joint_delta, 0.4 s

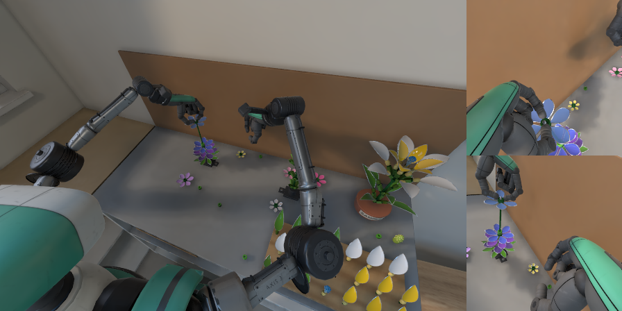R joints 85 54 -41 85 91 -84 7, 594 -258 257, -11 28 -95, 91 42 2, 12, tips 18 28 106, 18 65 108, 6 44 74, -10 40 66, -21 39 59. L joints 107 14 -73 56 93 -68 15, 661 -46 247, -17 -27 -95, -84 54 0, 4, tips 18 -33 106, 19 -58 108, 7 -45 62, -10 -43 55, -22 -42 51. Torso joints 172. Base. Camera 101 -352 761, 61 20 -76, 19 -98 -10

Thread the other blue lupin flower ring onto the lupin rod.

R502501498500501500500501t500500500i500499500m500500500r500500500l500500500 L438527468549479568506496t500494496i501509495m500500500r500500500l500500500 B500500500
